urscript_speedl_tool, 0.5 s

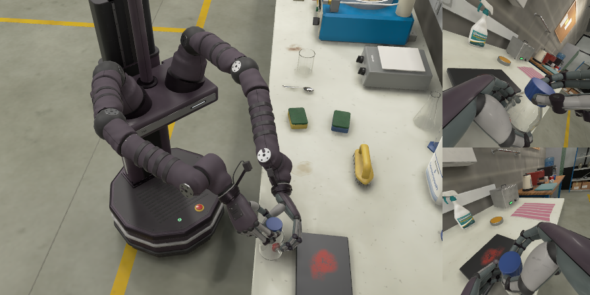R 138 1073 743, 70 71 10, 13 1 -99, 40, tips 14 11 139, 24 67 141, 6 67 141, -9 32 66, -23 32 59. L 144 1149 746, -52 42 -74, -82 0 58, 62, tips 15 -3 140, 21 -79 141, 4 -80 141, -13 -79 136, -28 -75 121. Camera 1209, -1 71 70, 100 1 0

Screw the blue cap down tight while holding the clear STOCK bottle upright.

speedl(in_tool([-0.002, -0.004, -0.001, -0.80, 0.00, 0.80]), a=5) # right
rq_move(199) # right
set_thumb([0.001, 0.005, 0.000]) # right
set_index([0.000, -0.005, -0.001]) # right
set_middle([0.001, -0.004, -0.001]) # right
set_ring([0.000, 0.004, -0.009]) # right
set_little([0.000, 0.002, -0.008]) # right
speedl(in_tool([0.000, 0.000, 0.001, 0.00, 0.00, 0.00]), a=5) # left
rq_move(151) # left
set_thumb([0.000, 0.000, 0.000]) # left
set_index([0.000, 0.000, 0.000]) # left
set_middle([0.000, 0.000, 0.000]) # left
set_ring([0.000, 0.000, 0.000]) # left
set_little([0.000, 0.000, 0.000]) # left
